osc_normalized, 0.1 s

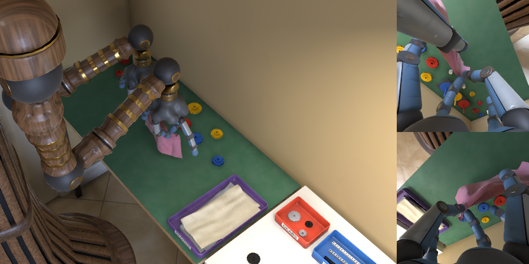R 470 -4 942, 1 0 -100, 91 41 1, 1, tips 0 -6 175, 116 0 177, 1 15 174, -115 0 177. L 449 175 940, -1 0 -100, -91 -42 0, 0, tips 0 12 175, 116 0 177, 0 -8 173, -116 0 177. Base. Camera 47 -1104 2297, 29 59 -75, 91 -41 3

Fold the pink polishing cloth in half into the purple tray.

[-0.027, -0.037, 0.012, 0.010, 0.008, -0.071, 1.00, 0.000, 0.000, 0.000, 0.000, 0.000, 0.000, 0.000, 0.000, 0.000, 0.000, 0.000, 0.000, 0.023, -0.038, 0.010, 0.003, 0.000, -0.071, 1.00, 0.000, 0.000, 0.000, 0.000, 0.000, 0.000, 0.000, 0.000, 0.000, 0.000, 0.000, 0.000, 0.000, 0.000, 0.000]
